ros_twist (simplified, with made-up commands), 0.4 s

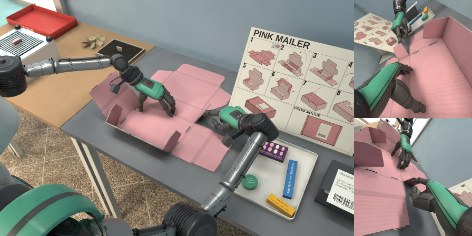R 654 -238 26, 15 26 -95, 46 83 30, 0, tips 33 78 95, 38 120 116, 5 40 64, -10 38 59, -22 37 54. L 628 14 15, 2 -2 -100, -31 95 -3, 96, tips 15 10 123, 21 -105 124, 4 -106 126, -13 -107 122, -28 -104 102. Base. Camera 29 -494 783, 57 40 -72, 53 -85 -5

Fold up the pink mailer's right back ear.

right_twist: {linear: {x: 0.002, y: 0.077, z: 0.042}, angular: {x: -0.21, y: 0.12, z: 0.00}}
right_gripper: {position: 0.000}
right_thumb: {thumb_x: 0.000, thumb_y: 0.000, thumb_z: 0.000}
right_index: {index_x: -0.007, index_y: -0.007, index_z: 0.004}
right_middle: {middle_x: 0.000, middle_y: 0.000, middle_z: 0.000}
right_ring: {ring_x: 0.000, ring_y: 0.000, ring_z: 0.000}
right_little: {little_x: 0.000, little_y: 0.000, little_z: 0.000}
left_twist: {linear: {x: 0.000, y: 0.000, z: 0.000}, angular: {x: 0.00, y: 0.00, z: 0.00}}
left_gripper: {position: 0.096}
left_thumb: {thumb_x: -0.003, thumb_y: 0.001, thumb_z: -0.001}
left_index: {index_x: 0.000, index_y: 0.000, index_z: 0.000}
left_middle: {middle_x: -0.002, middle_y: -0.003, middle_z: -0.002}
left_ring: {ring_x: 0.000, ring_y: 0.000, ring_z: 0.000}
left_little: {little_x: 0.000, little_y: 0.000, little_z: 0.000}
cmd_vel: {linear: {x: 0.000, y: 0.000}, angular: {z: -0.002}}
